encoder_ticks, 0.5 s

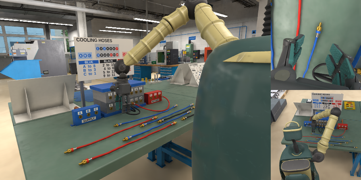R joints 147 27 23 116 -47 -48 -29, 662 -204 99, 2 4 -100, 94 -34 0, 64. Torso joints 549. Base. Camera 73 458 391, 59 -78 -21, -80 -59 -3
3717,2360,2310,3365,1517,1501,1718,64,549,0,0,2048

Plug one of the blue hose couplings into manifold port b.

3674,2352,2294,3371,1483,1551,1723,24,548,0,0,2048
